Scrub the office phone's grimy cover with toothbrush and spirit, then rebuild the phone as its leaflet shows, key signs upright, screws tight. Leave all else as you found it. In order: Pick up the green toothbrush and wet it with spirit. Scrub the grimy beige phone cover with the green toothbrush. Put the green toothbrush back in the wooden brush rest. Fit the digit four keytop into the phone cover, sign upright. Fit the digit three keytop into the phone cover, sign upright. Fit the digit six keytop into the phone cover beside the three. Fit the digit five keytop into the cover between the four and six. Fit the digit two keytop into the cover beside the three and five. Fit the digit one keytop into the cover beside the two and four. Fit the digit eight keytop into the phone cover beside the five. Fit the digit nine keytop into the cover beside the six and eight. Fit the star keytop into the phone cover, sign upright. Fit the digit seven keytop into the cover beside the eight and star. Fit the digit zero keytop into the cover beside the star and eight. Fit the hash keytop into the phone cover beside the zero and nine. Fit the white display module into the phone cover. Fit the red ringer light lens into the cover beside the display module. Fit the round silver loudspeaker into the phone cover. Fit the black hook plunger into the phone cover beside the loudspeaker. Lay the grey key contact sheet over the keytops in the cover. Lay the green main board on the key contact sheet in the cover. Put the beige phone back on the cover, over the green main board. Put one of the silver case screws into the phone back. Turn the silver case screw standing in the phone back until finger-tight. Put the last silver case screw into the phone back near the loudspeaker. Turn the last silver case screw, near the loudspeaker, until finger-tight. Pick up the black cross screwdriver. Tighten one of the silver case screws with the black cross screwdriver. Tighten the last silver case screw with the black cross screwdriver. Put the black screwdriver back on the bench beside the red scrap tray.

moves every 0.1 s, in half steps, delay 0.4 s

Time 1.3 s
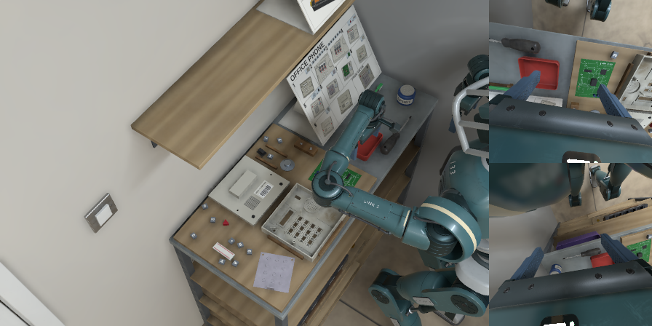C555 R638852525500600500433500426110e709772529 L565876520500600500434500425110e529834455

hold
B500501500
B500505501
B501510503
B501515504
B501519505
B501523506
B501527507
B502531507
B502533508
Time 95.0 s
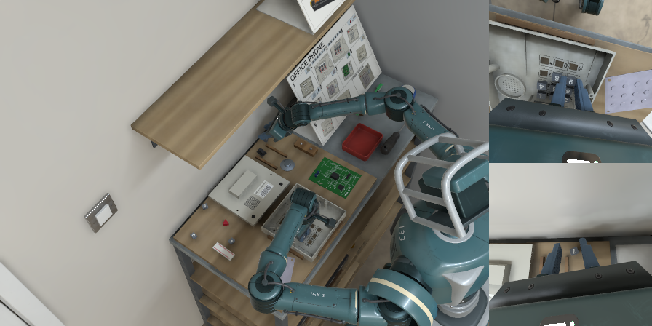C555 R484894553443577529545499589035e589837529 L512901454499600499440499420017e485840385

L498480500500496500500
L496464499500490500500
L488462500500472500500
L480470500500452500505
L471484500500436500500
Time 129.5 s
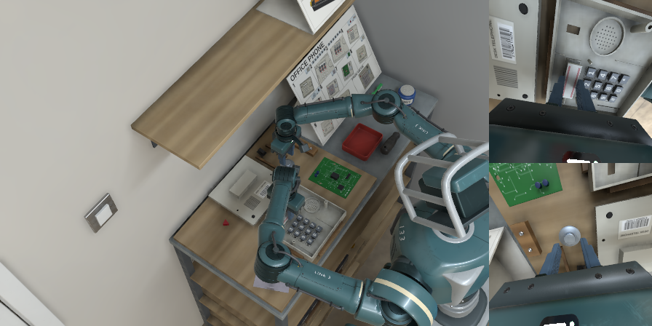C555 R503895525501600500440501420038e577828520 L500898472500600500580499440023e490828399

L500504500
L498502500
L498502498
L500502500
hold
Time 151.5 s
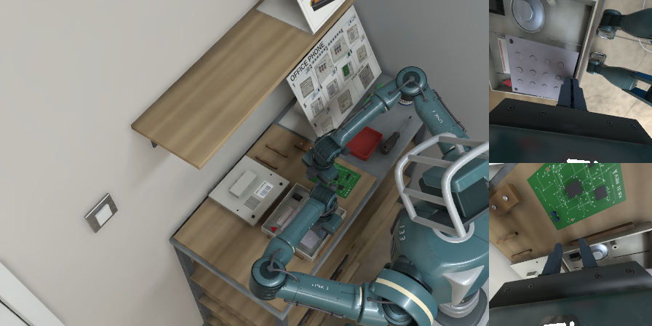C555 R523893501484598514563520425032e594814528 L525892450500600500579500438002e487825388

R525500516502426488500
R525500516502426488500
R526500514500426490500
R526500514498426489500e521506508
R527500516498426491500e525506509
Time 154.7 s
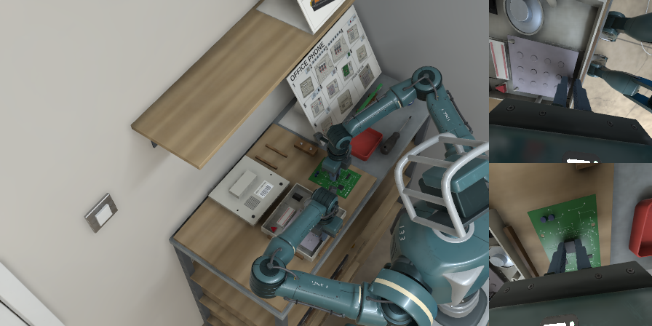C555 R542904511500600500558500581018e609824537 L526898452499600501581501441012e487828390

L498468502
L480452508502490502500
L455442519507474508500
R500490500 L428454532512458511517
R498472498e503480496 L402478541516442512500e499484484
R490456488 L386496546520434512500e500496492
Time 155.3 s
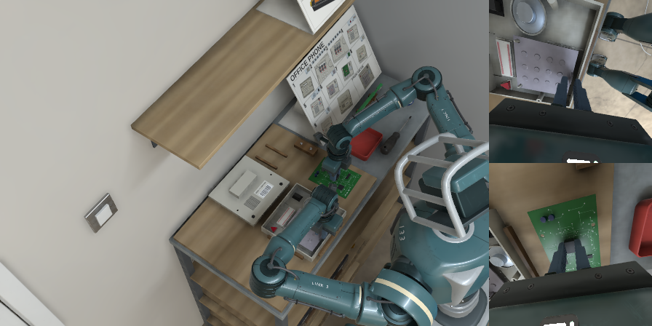C555 R542904511500600500558500581017e609824537 L525893452499600501581502442012e487826389

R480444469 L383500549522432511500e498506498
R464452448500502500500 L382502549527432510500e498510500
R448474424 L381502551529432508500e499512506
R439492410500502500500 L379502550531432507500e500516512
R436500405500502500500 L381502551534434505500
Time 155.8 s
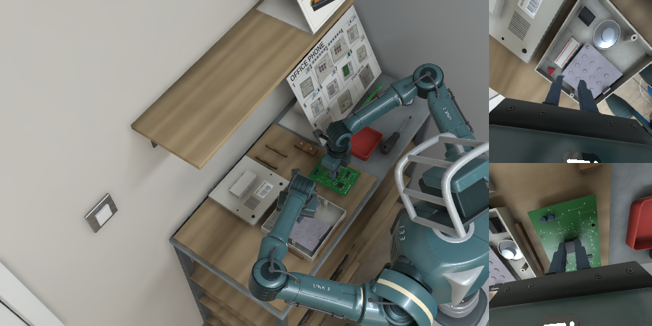C555 R541897509500600500558500581017e609821536 L501885462486598511598515488029e487821385

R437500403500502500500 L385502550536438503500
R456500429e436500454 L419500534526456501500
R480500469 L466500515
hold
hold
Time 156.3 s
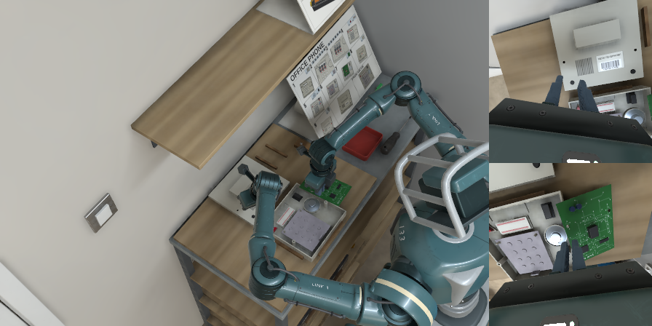C555 R526892486500600501560499580008e589817526 L469885476470592524584513553029e486825387

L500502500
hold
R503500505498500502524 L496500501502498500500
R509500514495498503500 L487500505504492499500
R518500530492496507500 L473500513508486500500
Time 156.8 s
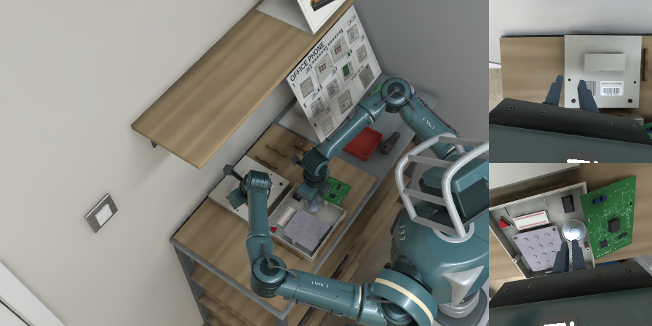C555 R521891480500600501560499580008e581817521 L461885479466590528576509565029e487828390

R530500551485494511500 L457500520514478501500
R538500563482492517500 L455500521516476499500
R539498565482492519500e605522555 L466502515512482500500
R535498556483492515500e592520540 L482500508508490502500
R523502537488496508500e561516523
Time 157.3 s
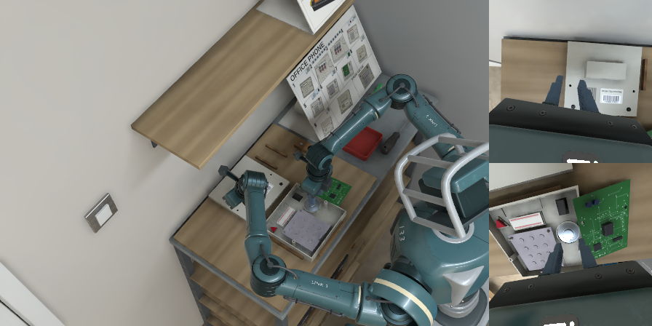C555 R524892485496600496558506581032e586818525 L457885481464588529570505571029e487828391

R512502519495498505500e527508508 L496500499
hold
L500500500
R500500500
hold
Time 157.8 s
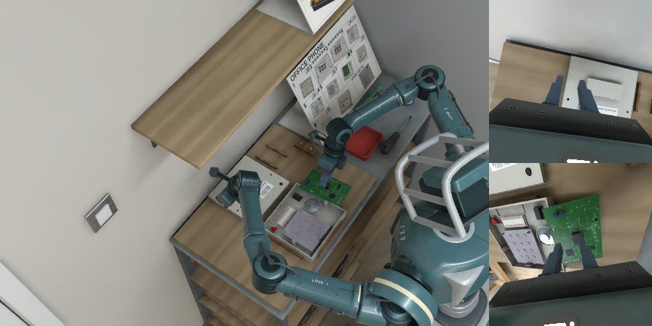C555 R533892499484597481552524582032e610824537 L451885484460586532561499579029e487831393

hold
R502518502500500498500
R502536502498500498500
R502536502
R500528500
R500518500
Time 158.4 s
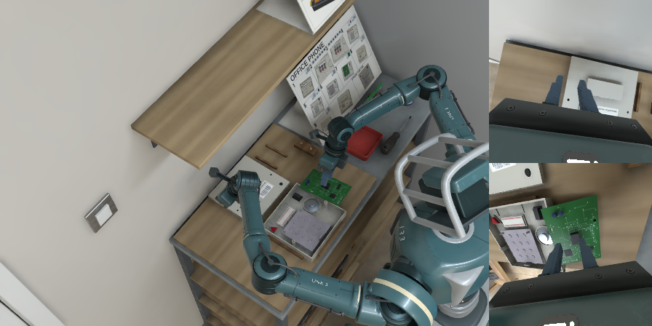C555 R533892499484597481551525582032e611824537 L450885484460586532561499579029e487831393

R500510500
hold
R500500500500500500477
R500500500
hold
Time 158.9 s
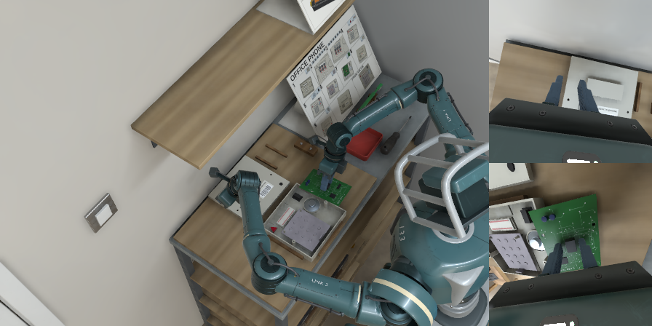C555 R534900500485597481551525582032e610828537 L450885484460586532561499579029e487831393

hold
R500498500
R498484498
R495466493502500498500
R485462476505502495500
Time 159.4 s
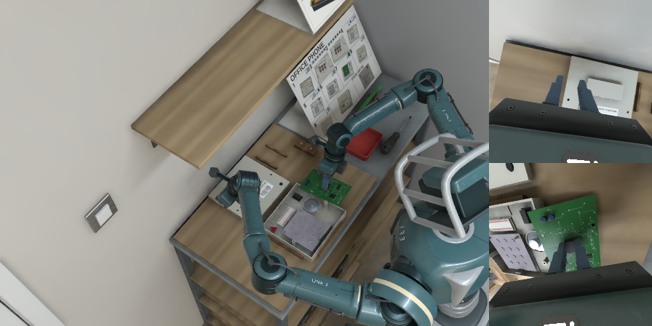C555 R534900500485597481551525582017e610828537 L450885484460586532561499579029e487831393

R471468455508504493500e442466476
R457482434510504490500e414468462
R446494417513506488500e395476445
R442500408515506489500e388482430
R443500410515506489500e394486419
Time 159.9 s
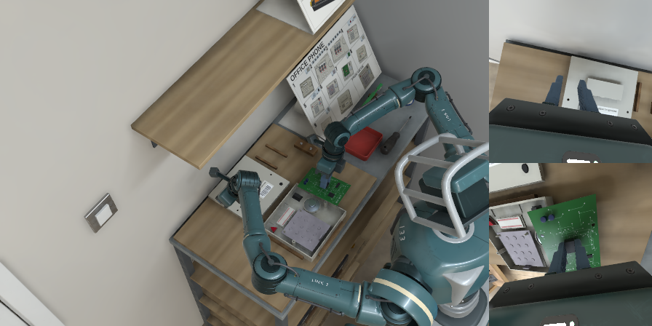C555 R531894496487598483553522582017e607825536 L451885484460586532561500579029e487831393

R447500420512506490500e410494420
R457504432511506494500e429500428
R473510455507504495500e455504450
R485516476
R493512492500500500500
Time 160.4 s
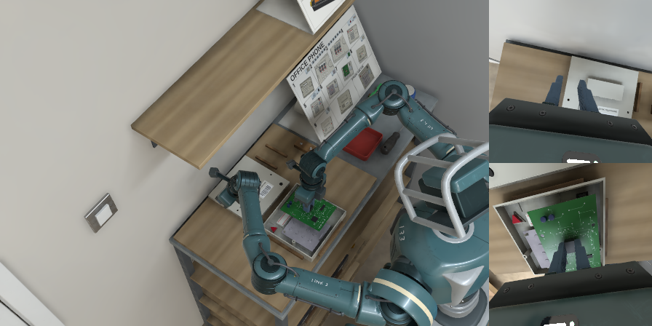C555 R516892473497600496559505581017e580819520 L450886484460586532561499579029e487831393

hold
hold
R500504498
R498510498
R498512500
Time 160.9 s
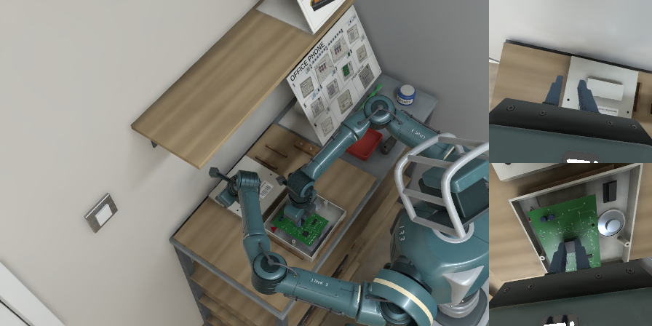C555 R511895464500600500561500579017e568820508 L450885484460586532561499579029e487831393

R500510500
R500510500
R500510500
R500508500
R500508500
hold
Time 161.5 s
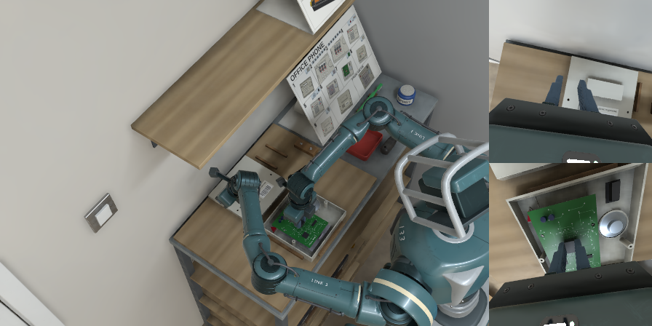C555 R510897464500600500561500580017e568821508 L450885484460586532561499579029e487831393

hold
hold
R500502500500500500510
R500502500500500500507
hold
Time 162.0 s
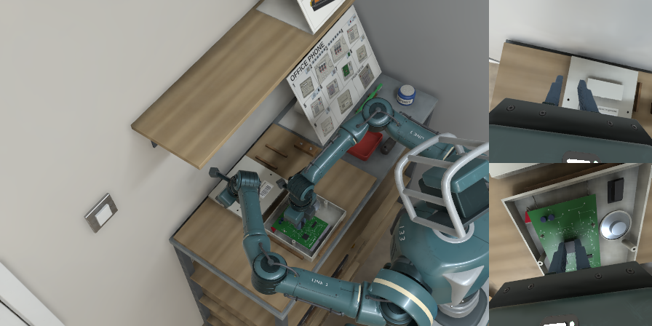C555 R510899464500600501561499580017e567822508 L450885484460586532561499579029e487831393

hold
R502490502500502500500
R503476507500504500500
R503474523500510500500
R508482549500520500500e527484528
R512490578500530500500e538486541
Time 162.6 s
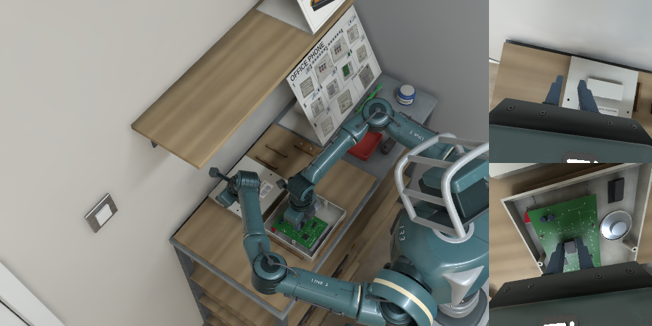C555 R510899464500600501561499580024e567823508 L450885484460586532561499579029e487831393

R516496599500540500500e547492549
R520502610500546500500e551498549
R519500614500546500500e554498546
R519500614502546500500e553502542
R519500614502546500500e546500534
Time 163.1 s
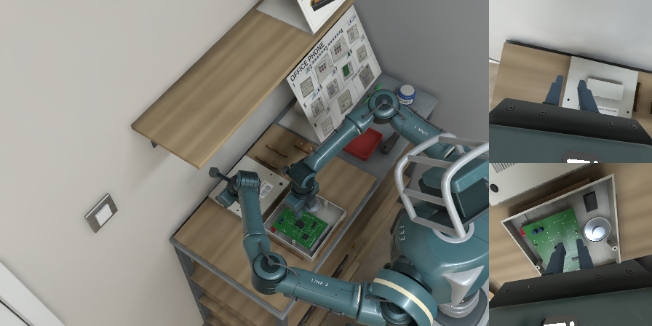C555 R512894472500600501569500572024e573819514 L450885484460586532561499579029e487831393

R519502614500546498500
R519500614500546500500
R519500612502544500500
R517500606502542500500e525506516
R513500584502534500500e514504509
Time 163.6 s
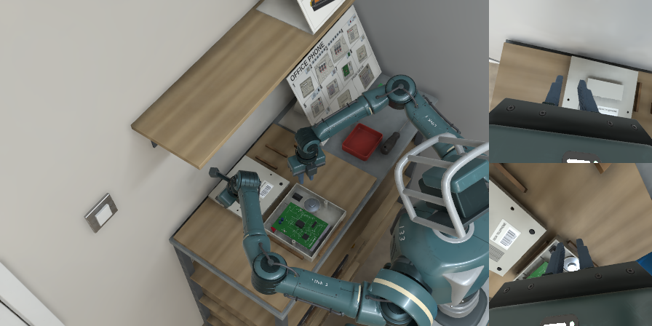C555 R518894506500600501595500532024e588819526 L450885484460586532561499579029e487831393

R509500557502522500500e509506506
R504500529500512500500e502504502
R501500513500506500500
hold
hold
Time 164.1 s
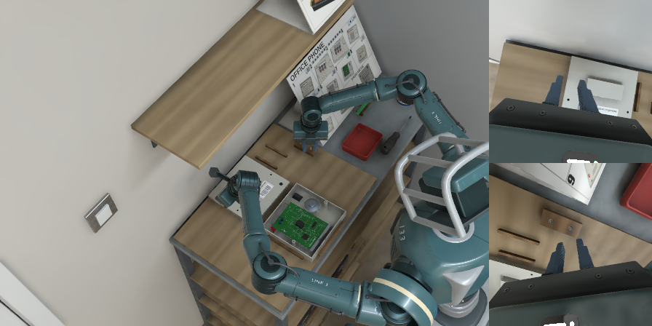C555 R523894535500600502600500493024e596821531 L450885484460586532561499579029e487831393

hold
L508500512500500500540
L519500526500500500540
L538500551500500500540
L553502570500500500540
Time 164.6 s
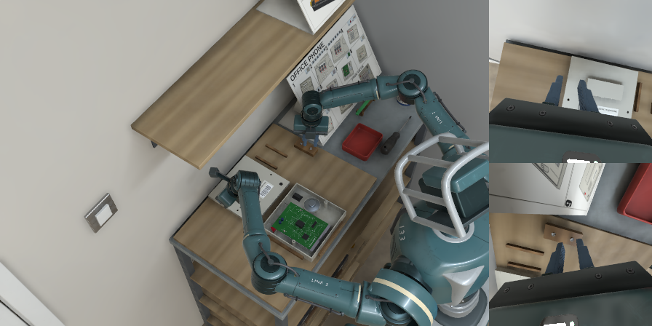C555 R524894538500600502599500487024e597822532 L450885484460586532561499579029e487831393

L554508573498500500540
L548514563500500500540
L530520541500500500540
L514524519500500500534
L505516507
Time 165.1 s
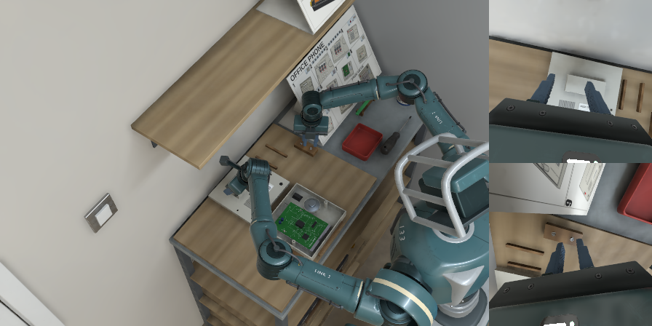C555 R524894538500600502599500487024e597822532 L460886496460586532561499579063e491831403

hold
hold
hold
L499516496
L500534492
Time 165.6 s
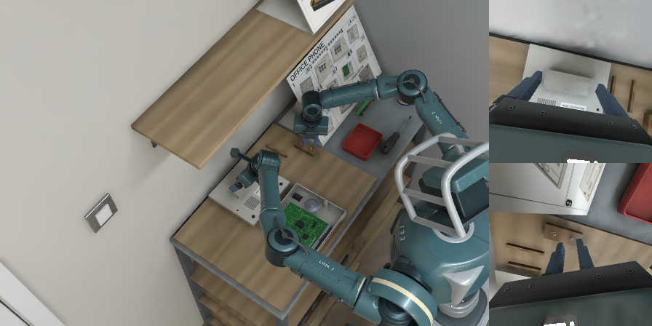C555 R524894538500600502599500487024e597822532 L465890504460586531561500579108e496834413

L501538494
L502528498
L502516500
L500510500
hold
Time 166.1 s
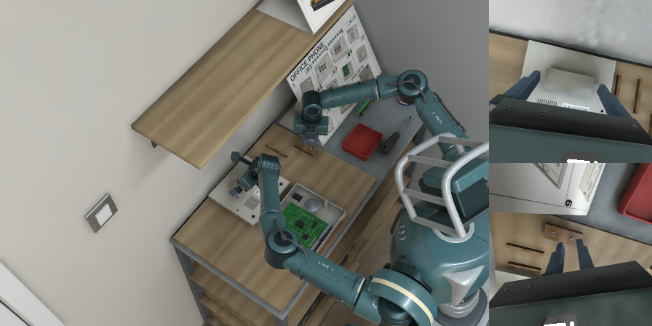C555 R524894538500600502599500487024e597822532 L465895503460586531561500579110e496836412

L500500500500500500480
hold
hold
hold
L500496500
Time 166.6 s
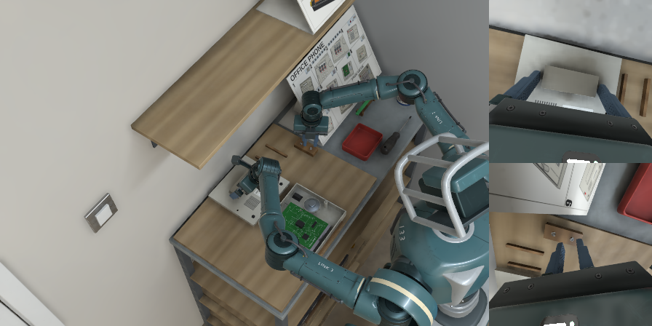C555 R524894538500600502599500487024e597822532 L465899503460586531561500579109e496838412

L500482498
L507462497
L527450487
L552448478
L577466465e486462470
L597488455498498500500e488466469
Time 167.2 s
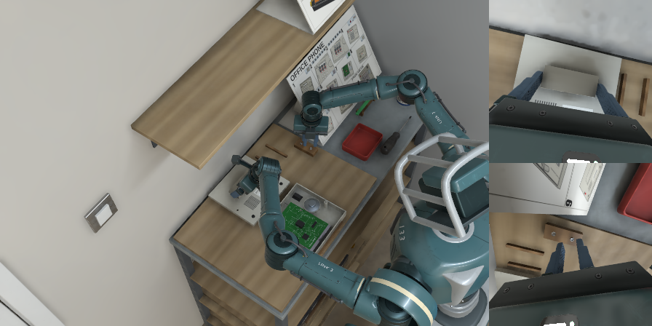C555 R524894538500600502599500487024e597822532 L465897503460586531561500579101e496837412

L607500449e491478476
L609500447e495482485
L609500447498498498500e499484494
L609500449e504486503
L604500452e508490512
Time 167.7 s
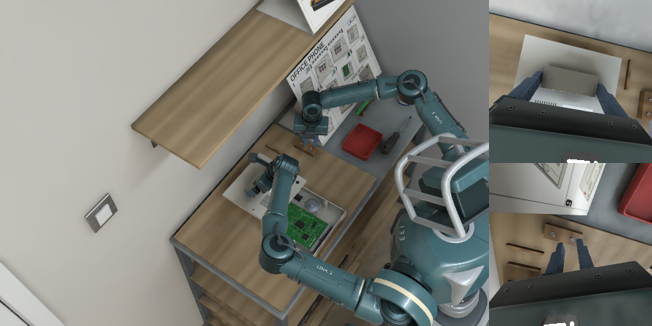C555 R524894538500600502599500487024e597822532 L482887496460586531561500579101e492828405

L595500457e511488517
L570500468500498500500
L543502480
L520500492
L507500497
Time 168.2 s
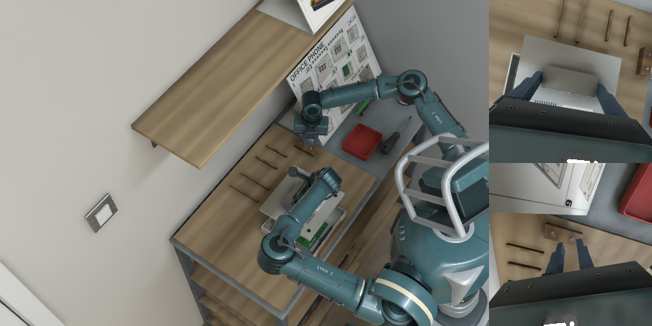C555 R524894538500600502599500487024e597822532 L511888482460586531560500580101e492824404

hold
hold
L489500494
L474500488
L453500480
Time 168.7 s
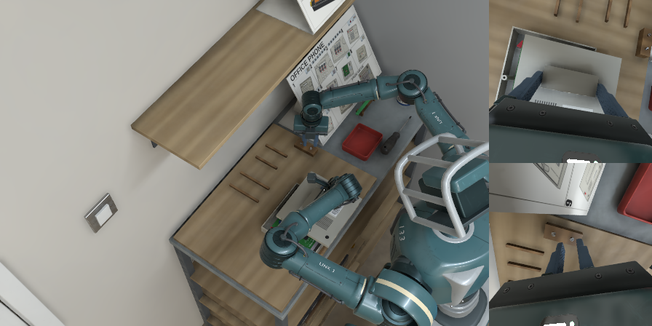C555 R524894538500600502599500487024e597822532 L521888477459586530559500580101e494823407

L444502474
L457508479502502500500
L476514489
L491510496
hold
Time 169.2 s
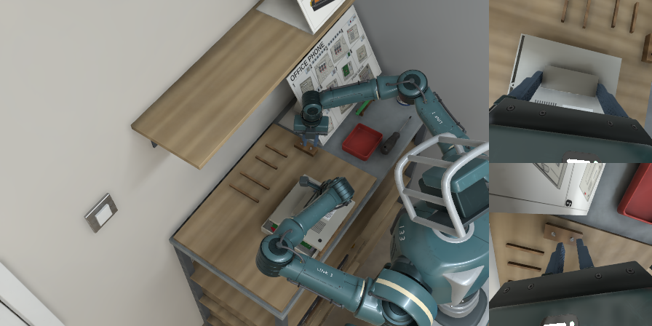C555 R524894538500600502599500487024e597822532 L516888474459586530559500580101e491823401

L500508500
L500514500
L500514500
L500508500
L500508500
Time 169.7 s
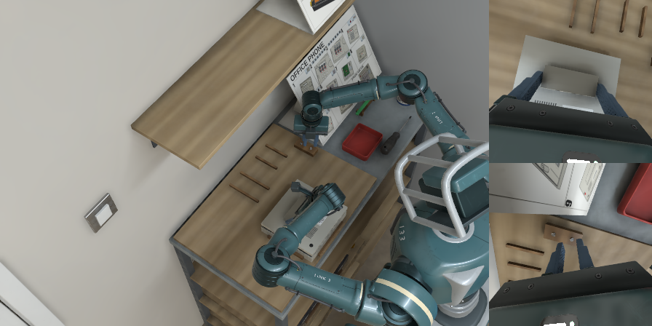C555 R524894538500600502599500487024e597822532 L509890471459586531560500580101e489825395

L502510500
hold
R500500500
hold
hold
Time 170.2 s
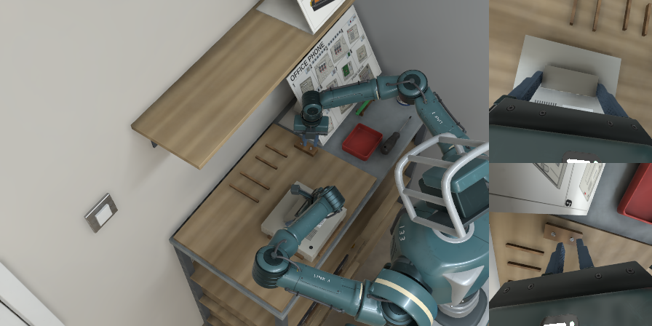C555 R524894538500600502599500487024e597822532 L509893471459586531560499580101e489827396

L500506500498500500510
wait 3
L500490500
L500470500
L492444488499498496500e499466477
L478422471496498489500e495454448
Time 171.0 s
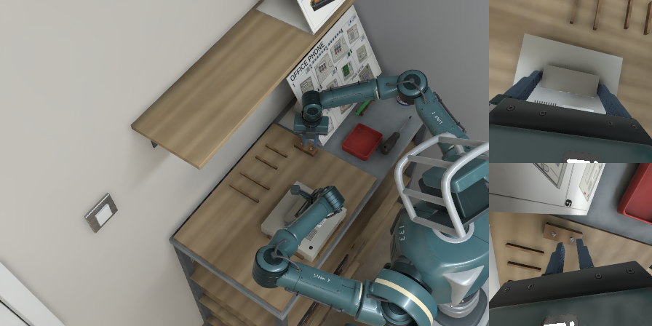C555 R524894538500600502599500487024e597822532 L509894471459586531560500580110e489827396

L460424449490496481460
L443450423483494472460
L431476408482494468460
L427492401481494465460
L425500399479492465460
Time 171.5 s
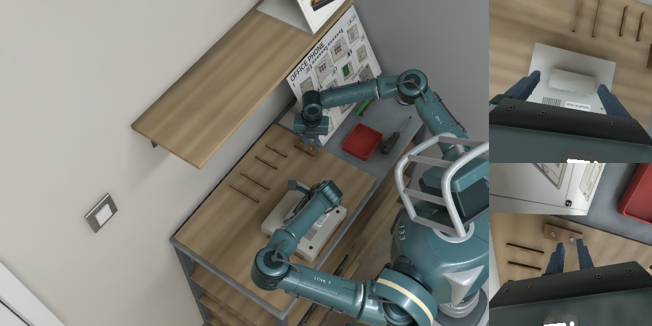C555 R524894538500600502599500487024e597822532 L507882468462588529559499580110e488820390

L425500400477492464460
L427500401477492464460
L427502401476492466465e506506460
L428502403476494468500
L430500406478494469500
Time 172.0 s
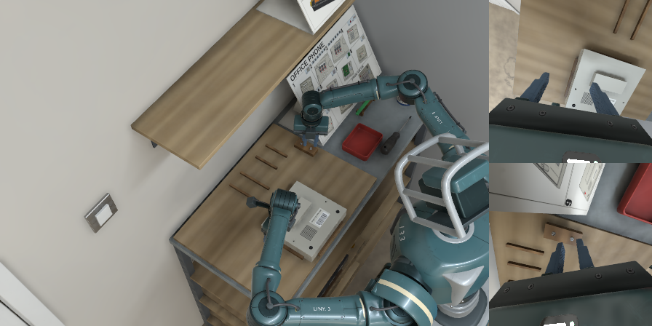C555 R524894538500600502599500487024e597822532 L489875444489599512554496584074e485822363

L441502420481494476500
L460500447485496485500
L479500473491498492500
hold
L498502498498500500500
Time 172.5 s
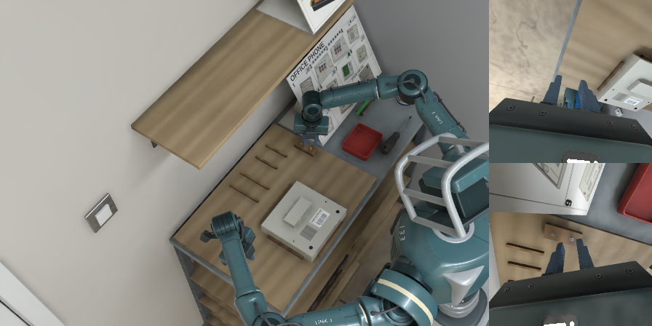C555 R524894538500600502599500487024e597822532 L469875417522597492547497588030e487825353

L500500500
hold
R502508498
R504524499
R504532499
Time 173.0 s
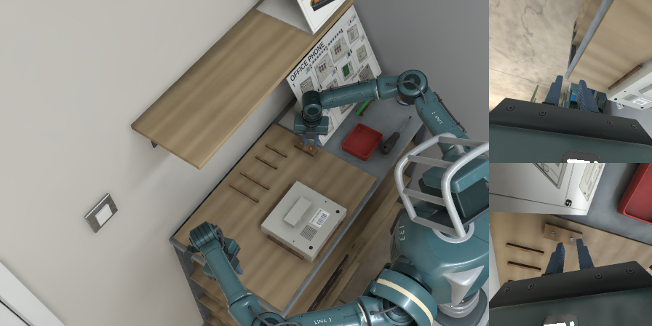C555 R524894538500600502599500487024e597822532 L463875409530594486545499590030e486826353

R502530498
R500520500
R500512500
R500506500
hold
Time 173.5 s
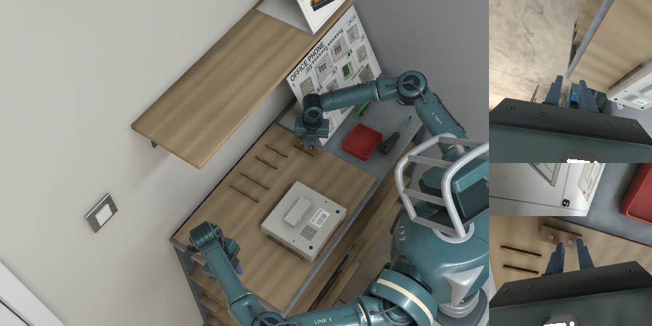C555 R525898538500600502599500487024e597824532 L463875409530594485545500590030e486826353

R500504500500500500483
hold
hold
hold
R498504500500500500497
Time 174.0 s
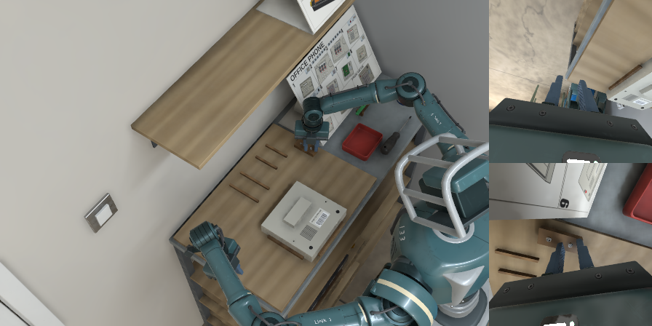C555 R525901538500600502599500487024e597825532 L463875409530594485545500590030e486826354

hold
R500502500
R500496500
R498478500
R498450498500498500500e505472497
R496436479500490500500e504460493
R489438453500476500500e498464489
